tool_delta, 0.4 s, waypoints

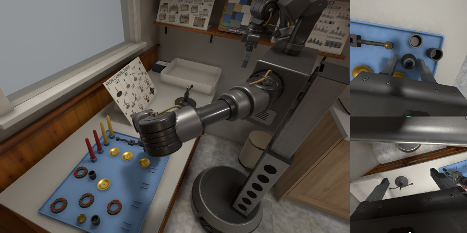R 353 304 802, 0 100 0, -38 0 -92, 110. L -57 737 582, 9 97 24, 94 0 -35, 54. Base. Camera 766, 5 64 77, 100 -8 0

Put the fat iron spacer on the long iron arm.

R500500500 L500500500500500500475 B500500500
